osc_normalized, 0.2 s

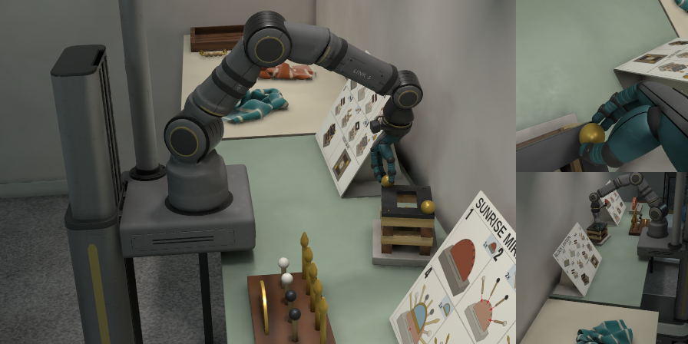R 477 5 143, 10 -33 -94, -28 90 -34, 25, tips 12 20 104, 18 58 105, 4 58 105. Base. Camera 100 -1430 836, 6 91 -42, 100 -8 -3

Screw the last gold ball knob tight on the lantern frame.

[0.001, -0.002, 0.000, 0.000, 0.000, 0.000, 0.84, 0.007, 0.090, -0.031, -0.006, -0.054, -0.014, 0.000, -0.028, -0.008, 0.000, 0.000, 0.000]
